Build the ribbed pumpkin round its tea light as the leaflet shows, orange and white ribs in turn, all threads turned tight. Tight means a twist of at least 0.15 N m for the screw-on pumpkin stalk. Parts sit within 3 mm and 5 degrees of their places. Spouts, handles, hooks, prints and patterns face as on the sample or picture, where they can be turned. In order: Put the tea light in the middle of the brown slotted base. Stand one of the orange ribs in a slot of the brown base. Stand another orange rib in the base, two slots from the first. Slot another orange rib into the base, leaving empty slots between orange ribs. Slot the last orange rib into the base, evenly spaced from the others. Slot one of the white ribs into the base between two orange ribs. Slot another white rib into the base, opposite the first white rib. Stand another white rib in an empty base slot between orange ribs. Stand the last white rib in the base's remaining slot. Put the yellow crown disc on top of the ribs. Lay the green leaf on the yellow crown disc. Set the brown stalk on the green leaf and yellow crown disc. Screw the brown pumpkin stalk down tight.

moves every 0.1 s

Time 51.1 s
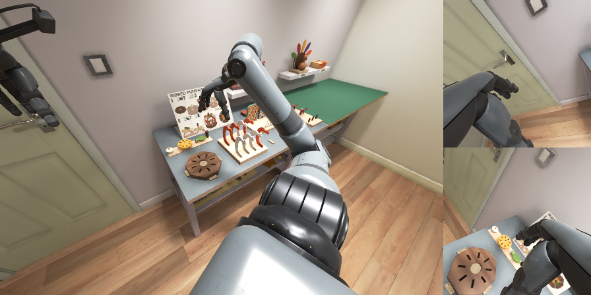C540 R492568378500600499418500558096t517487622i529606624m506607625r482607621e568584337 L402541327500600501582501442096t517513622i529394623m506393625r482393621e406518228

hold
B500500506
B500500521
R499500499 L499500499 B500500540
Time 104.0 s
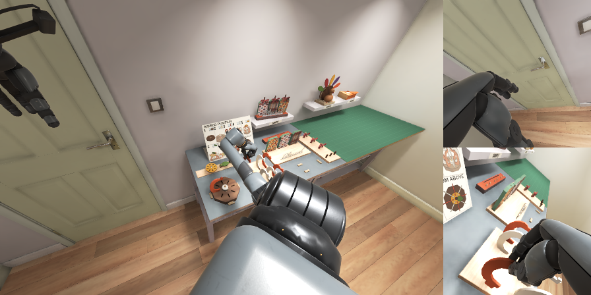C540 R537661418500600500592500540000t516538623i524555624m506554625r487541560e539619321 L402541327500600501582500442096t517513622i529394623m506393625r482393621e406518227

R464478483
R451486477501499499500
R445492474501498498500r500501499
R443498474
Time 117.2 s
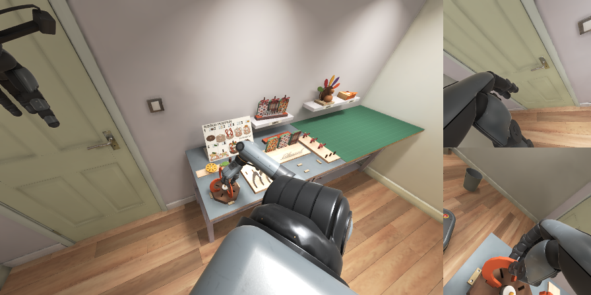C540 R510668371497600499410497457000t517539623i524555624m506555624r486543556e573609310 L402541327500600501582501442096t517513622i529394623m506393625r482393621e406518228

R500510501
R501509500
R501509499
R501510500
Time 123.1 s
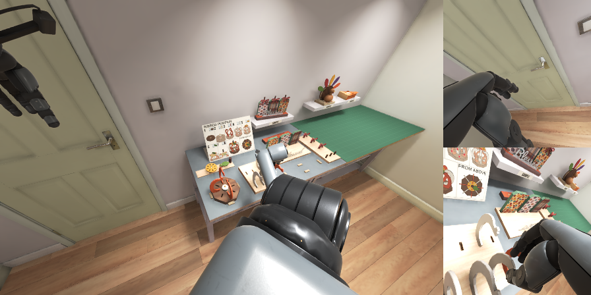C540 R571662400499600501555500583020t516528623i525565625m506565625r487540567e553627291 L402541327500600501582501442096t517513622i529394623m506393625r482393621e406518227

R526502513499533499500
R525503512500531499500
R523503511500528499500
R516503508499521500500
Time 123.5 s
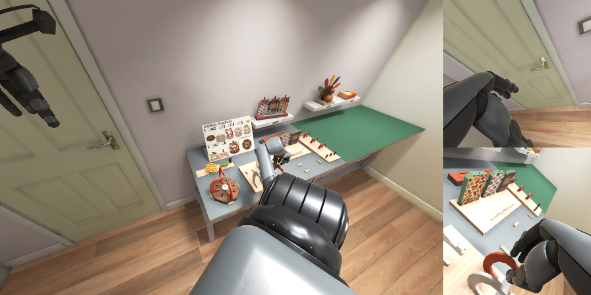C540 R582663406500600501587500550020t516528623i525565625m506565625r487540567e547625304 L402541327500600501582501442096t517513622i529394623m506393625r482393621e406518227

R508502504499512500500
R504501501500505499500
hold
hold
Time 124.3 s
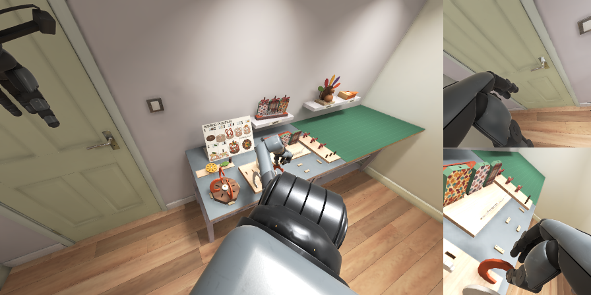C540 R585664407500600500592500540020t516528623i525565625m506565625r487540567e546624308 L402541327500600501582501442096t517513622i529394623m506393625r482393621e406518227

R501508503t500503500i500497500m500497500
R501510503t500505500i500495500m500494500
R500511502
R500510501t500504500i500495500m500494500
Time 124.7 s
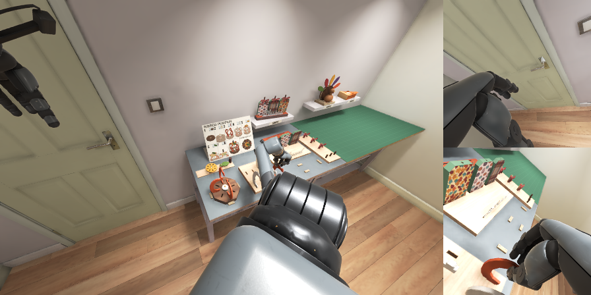C540 R585669408500600500592500540011t516533623i525560625m506560625r487540567e546624309 L402541327500600501582501442096t517513622i529394623m506393625r482393621e406518227

R500507500t500504500i500495500m500494500
R500504499i500495500m500494500
R500503499t500504501i499494500m500494500
Rt501500500m500499499
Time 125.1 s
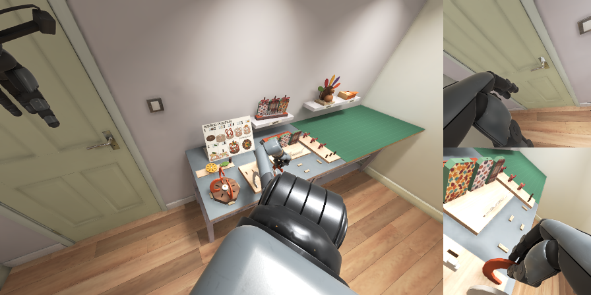C540 R585670409500600500592500540003t516535624i524555625m506554626r487540567e546624309 L402541327500600501582501442096t517513622i529394623m506393625r482393621e406518228

Rt502515495i500494497m500493496r500500499
Rt504530486i499488493m500487492r500500497
Rt506539478i499482490m500482489
Rt506536480r500500497
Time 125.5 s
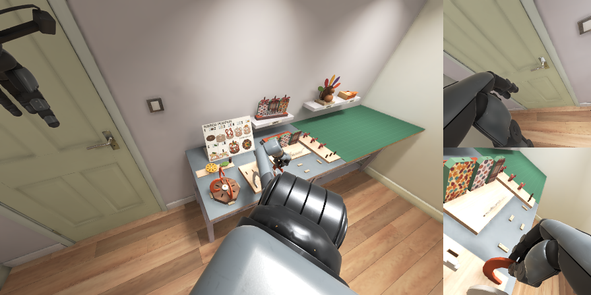C540 R585671408500600500592500540000t517538623i524554624m506554624r487540564e545624309 L402541327500600501582501442096t517513622i529394623m506393625r482393621e406518227

R500499500t506536480i498481491m500481489r500500497
R500497500r500500497
R500491500r500500497
R500482500500501500500
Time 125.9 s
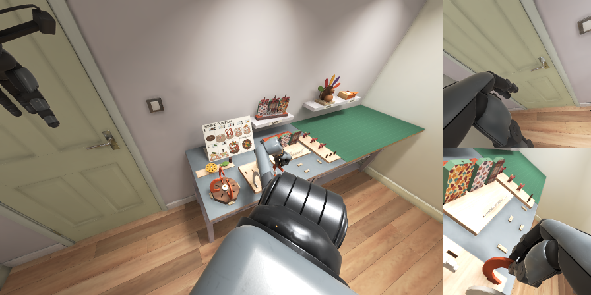C540 R585668408500600500592500540000t517538623i524555624m506554624r487540560e545624309 L402541327500600501582501442096t517513622i529394623m506393625r482393621e406518227

R500469500500504500500r500501497
R499457500500509500500
R499448500500517500500e498491521
R498443500500524500500i498480490r500501498
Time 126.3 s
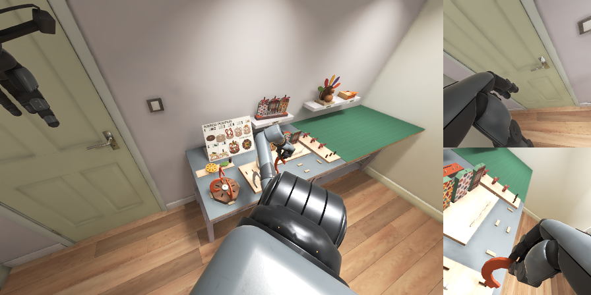C540 R585649408501600500597499522000t517539623i524555624m506554624r487541558e545622314 L402541327500600501582501442096t517513622i529394623m506393625r482393621e406518228

R493446499500527499500
R484453497500528499500
R469469493499528499500e471486526
R454482489499528499500e453489521
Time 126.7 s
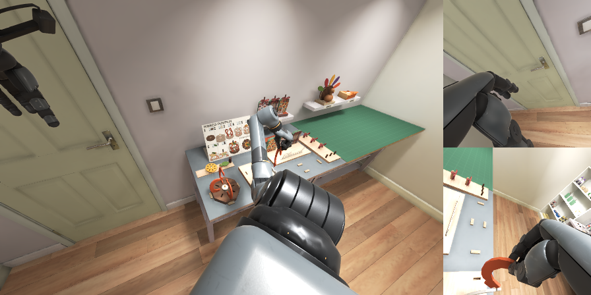C540 R576632406502600500598498482000t517539623i524555624m506554624r487542556e537616326 L402541327500600501582501442096t517513622i529394623m506393625r482393621e406518227

R443492487499527499500e435489516
R437497486499527499500e422483513
R437504486499526499500e423476508
R439511486498525499500e433472503
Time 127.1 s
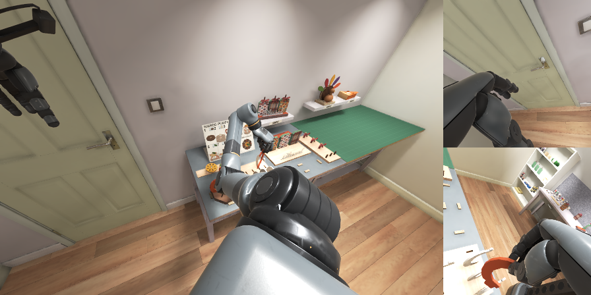C540 R551632400502600500584498445000t517539623i524555624m506554624r487542556e508609331 L402541327500600501582500442096t517513622i529394623m506393625r482393621e407518227

R443519486498524499500e446472500
R444524487498523499500e456472499
R446527488499523499500e467474499
R449529488499522499500e475476501
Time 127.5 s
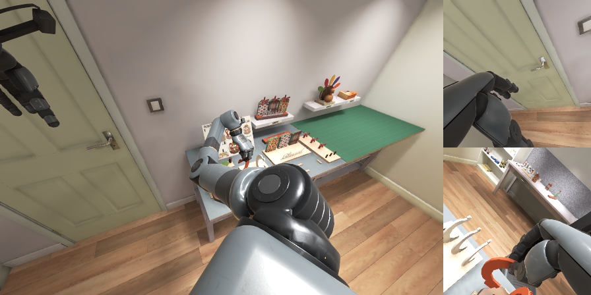C540 R527642394503600497560496420000t517539623i524555624m506554624r487542556e488597331 L402541327500600501582501442096t517513622i529394623m506393625r482393621e406518228

R461533490499519499500e485479504
R474536494500516500500e495484508
R487536498500510500500e505494508
R496533499500505501500
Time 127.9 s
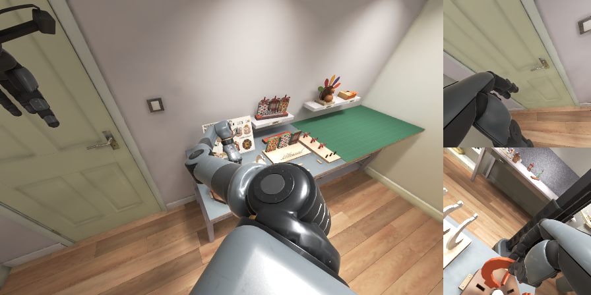C540 R518657391503600495543494410000t517539623i524555624m506554624r487542556e485591333 L402541327500600501582500442096t517513622i529394623m506393625r482393621e406518228

R501524499
R501515500
R500506500
hold
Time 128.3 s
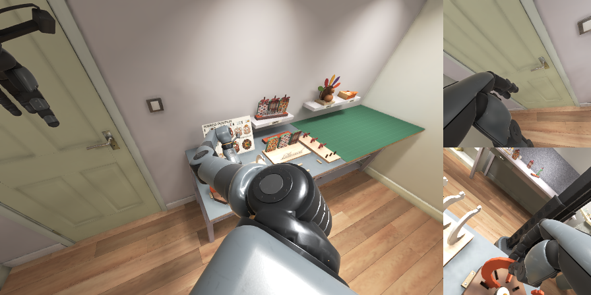C540 R518663391502600495542495409000t517539623i524555624m506554624r487542556e488593334 L402541327500600501582501442096t517513622i529394623m506393625r482393621e406518227

hold
R500500500
hold
R502501500
R503501501500499500500
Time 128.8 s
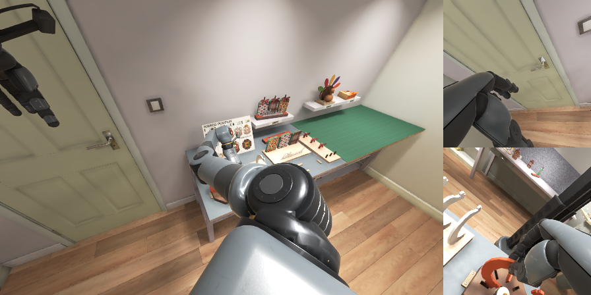C540 R518663391502600495542495409000t517539623i524555624m506554624r487542556e488593334 L402541327500600501582501442096t517513622i529394623m506393625r482393621e406518227

R503502502
R502503502501499500500t505535481r500501500
R501504501
R500505499
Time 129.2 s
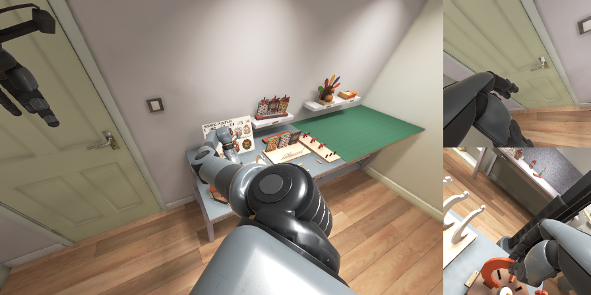C540 R519665392502600496543496410000t516539623i524555624m506554624r486543556e489593335 L402541327500600501582501442096t517513622i529394623m506393625r482393621e406518227

R501505499
R500506500
R500507500
R500509500
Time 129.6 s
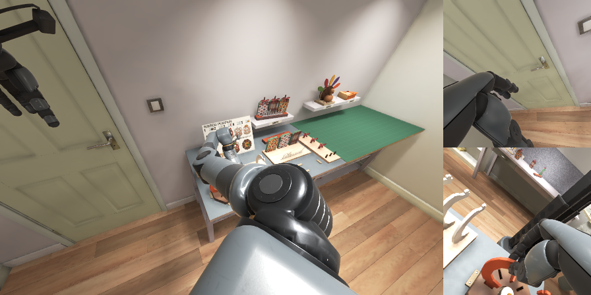C540 R519666393502600496543496410000t516539623i524555624m506554624r486543556e490594336 L402541327500600501582501442096t517513622i529394623m506393625r482393621e406518228

R500509500
R499509500
R499509500
R500509499
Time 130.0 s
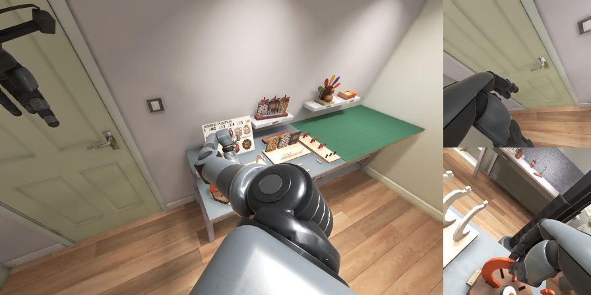C540 R519669392502600496543496410000t516539623i524555624m506554624r486543556e491595336 L402541327500600501582501442096t517513622i529394623m506393625r482393621e406518228

R500509499
R499509500
R499509500
R499511500
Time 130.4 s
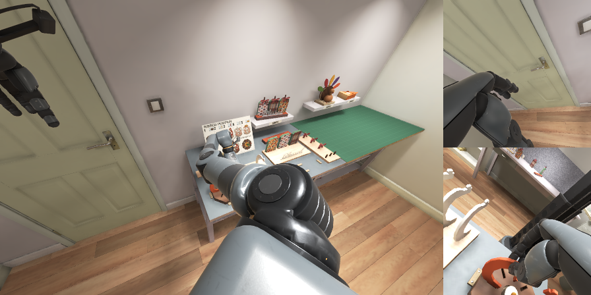C540 R519670393503600497543496410000t516539623i524555624m506554624r486543556e492595337 L402541327500600501582501442096t517513622i529394623m506393625r482393621e406518228

R499512500
hold
R499511500
R499508500
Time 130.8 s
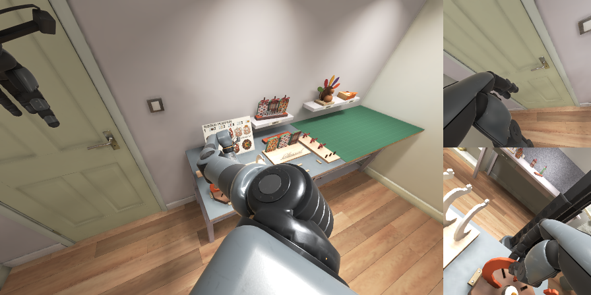C540 R519670393503600497543496410000t516539623i524555624m506554624r486543556e493595337 L402541327500600501582501442096t517513622i529394623m506393625r482393621e406518229

R499506499
R499503499
hold
R499503500
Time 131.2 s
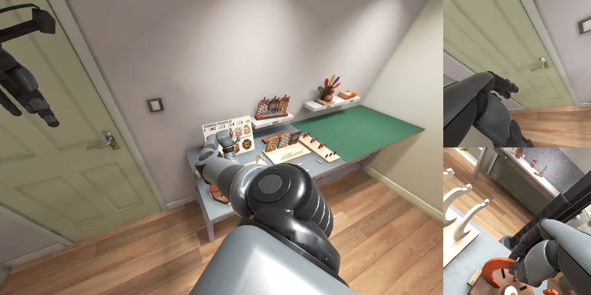C540 R519670392502600496543496410000t516539623i524555624m506554624r486543556e492595336 L402541327500600501582501442096t517513622i529394623m506393625r482393621e406518228

hold
hold
hold
R499502499
R499501499t504528487i499485494m500485492
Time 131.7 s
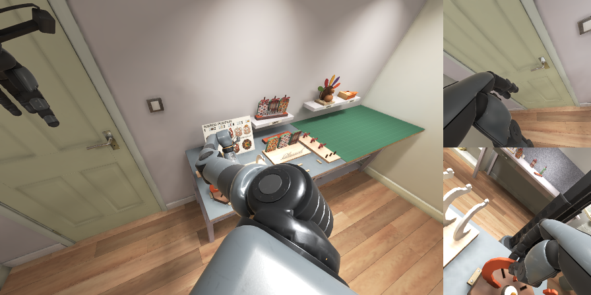C540 R519670392502600496543496410000t516539623i524555624m506554624r486543556e492595336 L402541327500600501582501442096t517513622i529394623m506393625r482393621e406518228

R499500499t501510497i500495498m500495498
Rt500499500i500501500m500501500
Rt500499500
R500498500t500499500i500501500m500501500
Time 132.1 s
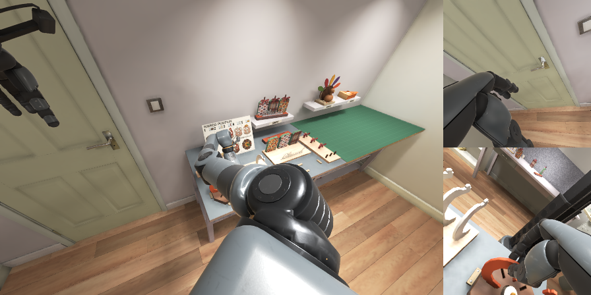C540 R519670392502600496543496410003t517536623i524557625m506556625r486543556e491595335 L402541327500600501582501442096t517513622i529394623m506393625r482393621e406518228

R500494500t500498500i500502500m500502500
R501489500500499500500t500498499i500502499m500502499
R505483504500495500500t500493500i501507500m500509500r500499504
R510482509500489500500t500494500m500508500r500497506
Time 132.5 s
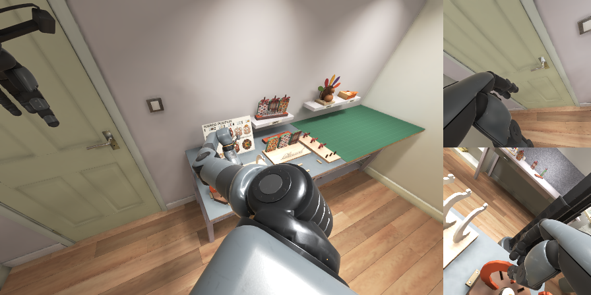C540 R520665393502600496546496411010t517533623i525560624m506559624r486543557e490594334 L402541327500600501582500442096t517513622i529394623m506393625r482393621e406518227

R520486516500481500500r500497507
R528491522500473501500i500502500r500499505e505504500
R532495525501469501500t500499501r500500504e505506499
R533497526501468501500
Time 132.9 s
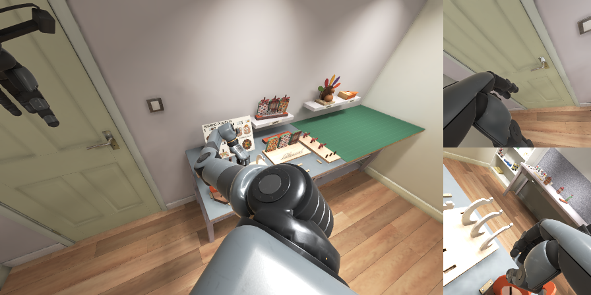C540 R530661401502600498575497433019t516529623i525565625m506565625r487540565e491596335 L402541327500600501582500442096t517513622i529394623m506393625r482393621e406518227

R533498526501468500500r500500502
R533499526501468500500
R532502526501467501500
R533503527501467501500
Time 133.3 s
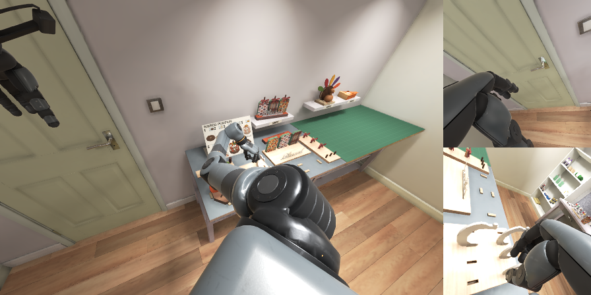C540 R544660413502600499597498475020t516528624i525565625m506565625r487540567e496600334 L402541327500600501582501442096t517513622i529394623m506393625r482393621e406518228

R534505527501467501500
R533506527501468501500
R530506524501471501500e517503505
R526505521501474501500e515500506
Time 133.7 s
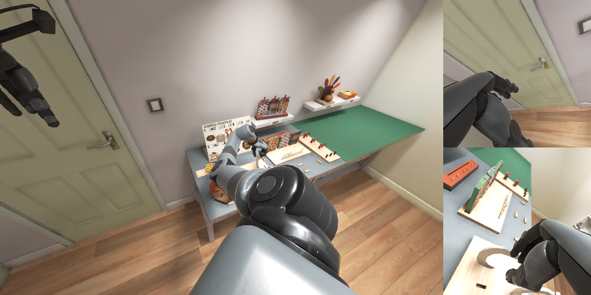C540 R557663424501600499598499522020t516528624i525565625m506565625r487540567e504603335 L402541327500600501582501442096t517513622i529394623m506393625r482393621e406518227

R518504515501482501500
R511504508501490501500
R504503503501495501500
hold
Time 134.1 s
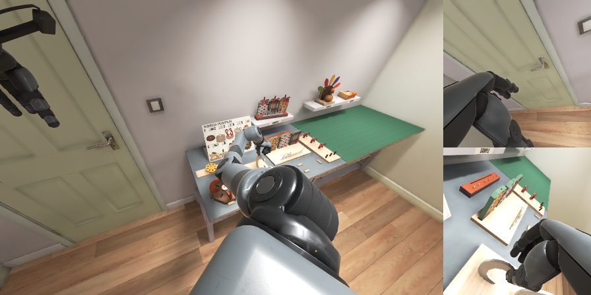C540 R563664429500600500592500540020t516528624i525565625m506565625r487540567e508603337 L402541327500600501582501442096t517513622i529394623m506393625r482393621e406518227

hold
hold
R501503501
R501507502t500504500i500498500m500497500
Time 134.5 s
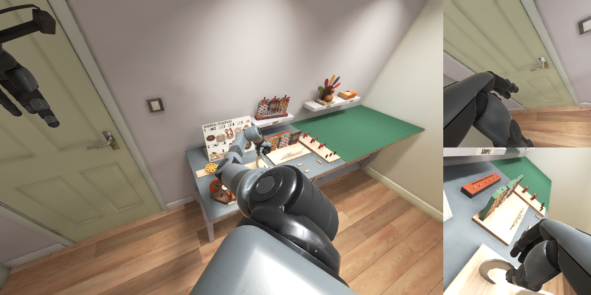C540 R563665429500600500592500540020t516528624i525565625m506565625r487540567e508603337 L402541327500600501582501442096t517513622i529394623m506393625r482393621e406518228

R501510502t500506500i500495500m500495500
R500511501t500506500m500495500
R500510500t500506500i500495500m500495500
R500506500t500506500i500495500m500495500
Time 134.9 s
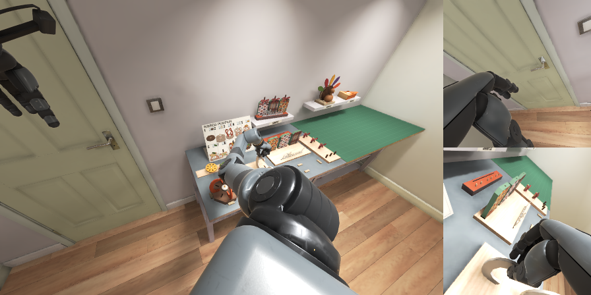C540 R563669430500600500592500540008t516535624i525560625m506560625r487540567e511604337 L402541327500600501582501442096t517513622i529394623m506393625r482393621e406518227

R500503500t500506500i500495500m500495500
R500502500t500506500i500495500m500495500
R500502499t501509497i500496499m500496498
Rt503524489i499489495m500490494r500500498
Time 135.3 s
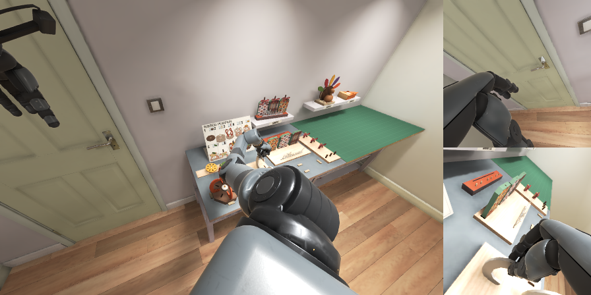C540 R563670430500600501592500540002t516538625i524556625m506556625r487540567e511604337 L402541327500600501582501442096t517513622i529394623m506393625r482393621e406518228

Rt506537480i499483492m500484490r500500497
R500502500t507539477i498480490m500482489
Rt507538478m500481489r500500497
R500500500r500500497
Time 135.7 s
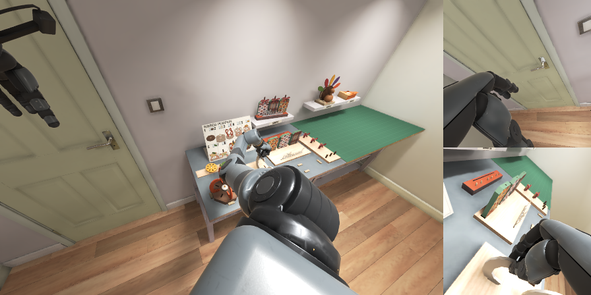C540 R563670430500600500592500540000t516540623i524556625m506556624r487540563e511604337 L402541327500600501582501442096t517513622i529394623m506393625r482393621e406518228

R500497500r500500497
R500490500r500500497
R499481499500501500500
R493473496500503500500r500501497
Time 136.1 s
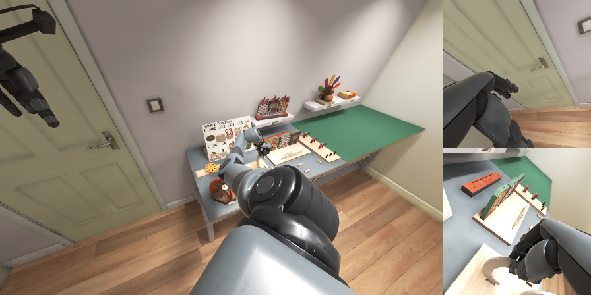C540 R563666429500600501592500539000t516540623i524556625m506556624r487540560e509604336 L402541327500600500582500442096t517513622i529394623m506393625r482393621e406518227

R484469491499507499500
R469475483500513499500
R456483476500518499500i498479490r500501499e463498484
R449490472500521499500e463497482
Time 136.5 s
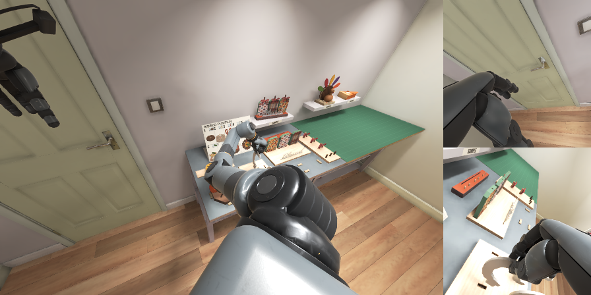C540 R551656423501600501597499523000t516540623i524556625m506556624r487541557e497603332 L402541327500600501582501442096t517513622i529394623m506393625r482393621e406518228

R446493471500522498500e467496481
R445497470499522498500e472495482
R443499469499522498500e474493483
R445502469500522498500e477492486
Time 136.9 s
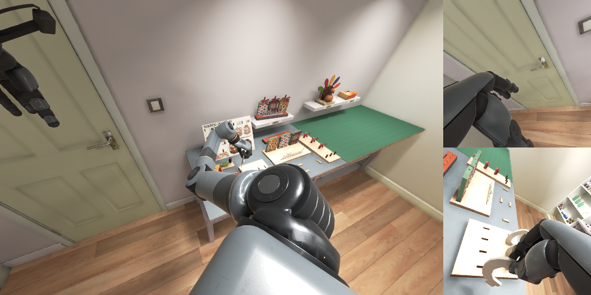C540 R528654410503600501600497491000t516540623i524556625m506556624r487542557e484601324 L402541327500600500582500442096t517513622i529394623m506393625r482393621e406518228

R449506472500521499500
R461514478499516499500
R474521486499511499500
R488521493499506500500
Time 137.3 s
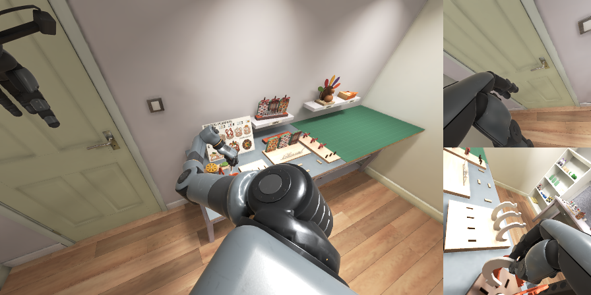C540 R511659401505600500595495468000t516540623i524556625m506556624r487542557e479599321 L402542327500600501582500442096t517513622i529394623m506393625r482393621e406518228

R497515498
R500508500
hold
R500500499
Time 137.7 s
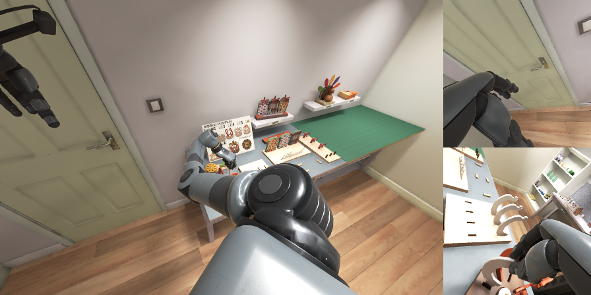C540 R510663400505600499594495466000t516540623i524556625m506556624r487542557e480600321 L402541327500600501582501442096t517513622i529394623m506393625r482393621e406518227

hold
hold
R499501501501500501500
R499503501501501502500
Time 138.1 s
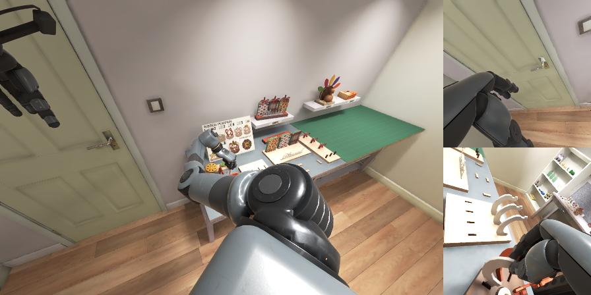C540 R510664400504600500594496466000t516540623i524556625m506556624r487542557e480600321 L402541327500600501582500442096t517513622i529394623m506393625r482393621e406518227

R499504500
R500505500
R500506500
R500505500
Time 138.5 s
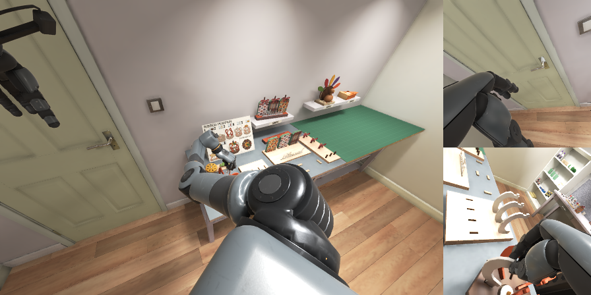C540 R510665401503600500594497465000t516540623i524556625m506556624r487542557e481600322 L402541327500600501582501442096t517513622i529394623m506393625r482393621e406518228

R500507499
R500509500
R500511500
R499514499
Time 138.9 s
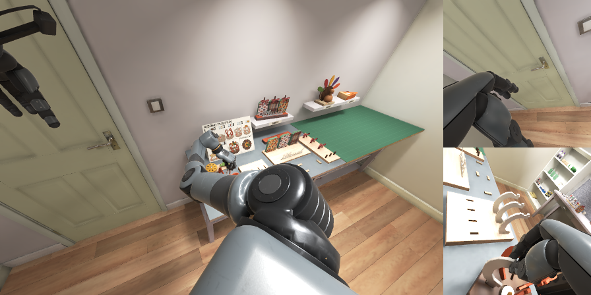C540 R510666402503600501594497465000t516540623i524556625m506556624r487542557e482600323 L402541327500600501582501442096t517513622i529394623m506393625r482393621e406518228

R499515499
R499512500
R499511499
R500511498
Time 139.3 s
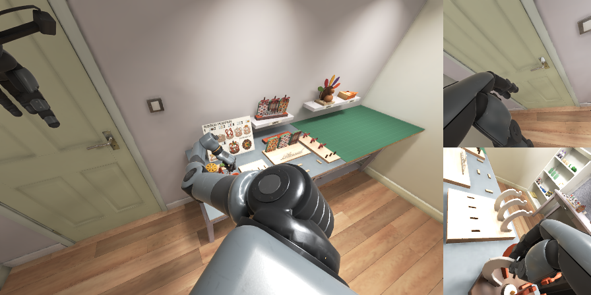C540 R510669401503600500594497465000t516540623i524556625m506556624r487542557e483601323 L402541327500600501582501442096t517513622i529394623m506393625r482393621e406518228

R500512498
R500512499
R499512499
R499513499
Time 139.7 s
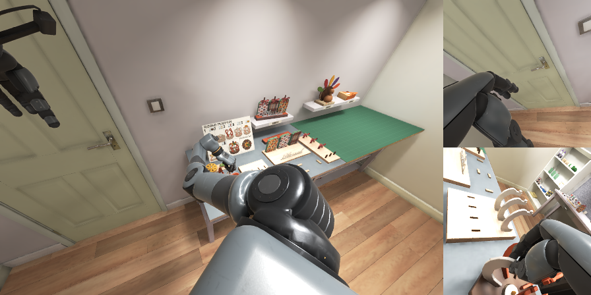C540 R510670402503600501594497465000t516540623i524556625m506556624r487542557e483601325 L402541327500600501582501442096t517513622i529394623m506393625r482393621e406518229

R499511499
R499509499
R499506499
R499504499
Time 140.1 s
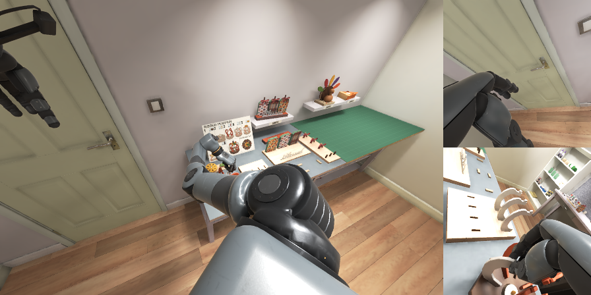C540 R510670401503600500594497465000t516540623i524556625m506556624r487542557e483601324 L402541327500600501582501442096t517513622i529394623m506393625r482393621e406518228

R499503499
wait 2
R500501499t503523491i499489496m500489495
R500500499t500502500i500499500m500499500
R499500499t500499500i500501500m500501500
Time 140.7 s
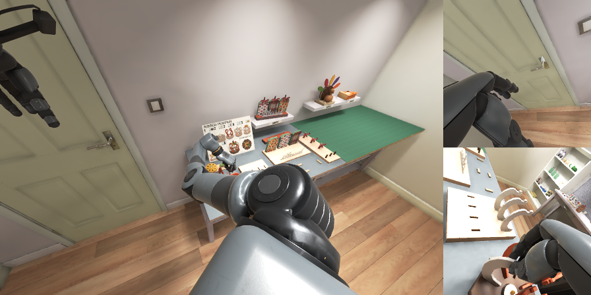C540 R510670401503600500594497465001t516539624i524557625m506556625r487542557e483601323 L402541327500600501582501442096t517513622i529394623m506393625r482393621e406518228

R499500499t500499499i500501499m500501499
Rt500499499i500502499m500502499
Rt500498500i500502500m500502500
Rt500494500i500505500m500505500r500499503
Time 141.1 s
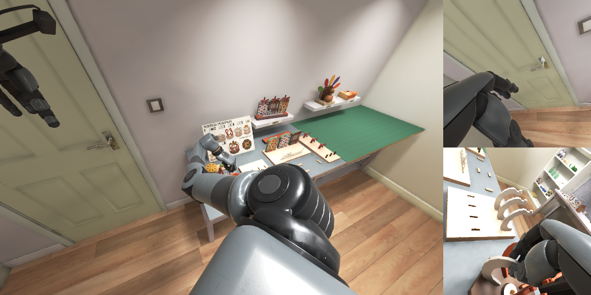C540 R510670400503600500594497465006t516537623i525559624m506559624r487542557e483601322 L402541327500600501582500442096t517513622i529394623m506393625r482393621e406518227

Ri500504500r500499505
Rt501496500i500502500m500502500r500498506
Rr500499506
hold
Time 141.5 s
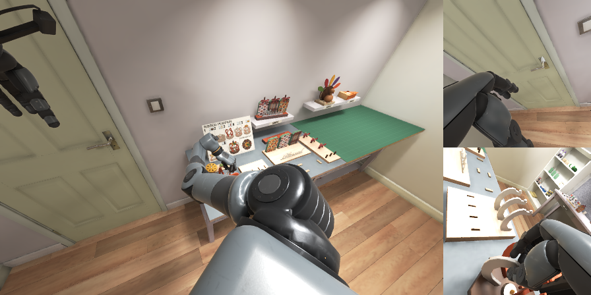C540 R510670400503600500594497465014t517532623i525563624m506562624r487540564e483601323 L402541327500600501582501442096t517513622i529394623m506393625r482393621e406518227

R501499500r500500503e504507498
Re510512497
Re513514497
Re514513498
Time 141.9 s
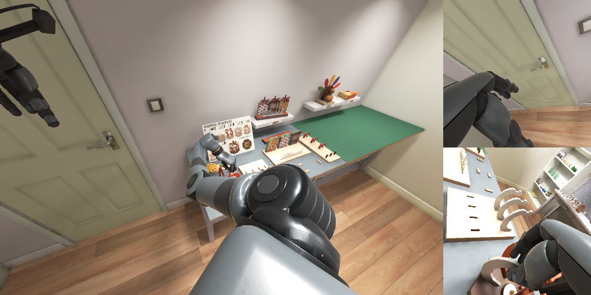C540 R510669400503600500594497465014t517531623i525563624m506562624r487540566e486605322 L402541327500600501582500442096t517513622i529394623m506393625r482393621e406518227

Re514512498
Re515511499
Re515510500
Re516510500
